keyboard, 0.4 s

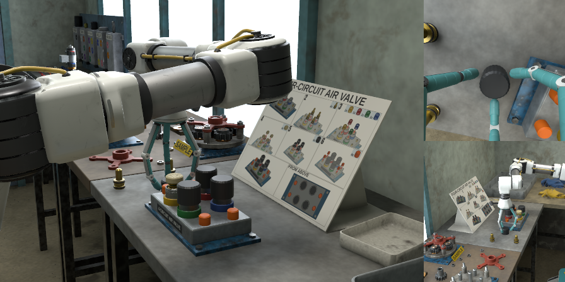R -96 403 1169, 0 100 0, 20 0 -98, 54, tips 0 -34 200, 29 17 200, -28 17 199. Camera 433, 0 25 97, 100 0 0

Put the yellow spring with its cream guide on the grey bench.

> r69 s5
